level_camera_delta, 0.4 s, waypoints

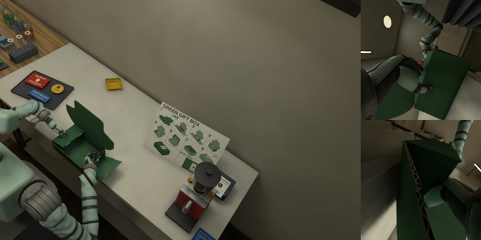R -175 1401 815, 53 43 73, -81 0 58, 0, tips 12 35 104, 17 44 104, 4 44 106. L -377 1374 922, 72 68 -12, -44 58 68, 38, tips 13 -15 105, 17 -69 106, 3 -63 105. Base. Camera 2316, 15 77 62, 98 -19 0

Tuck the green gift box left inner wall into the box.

R501508501500500499500t506533480i499480489m500487492 L506525495521482529498t500500500i500504500m500500500 B500500500
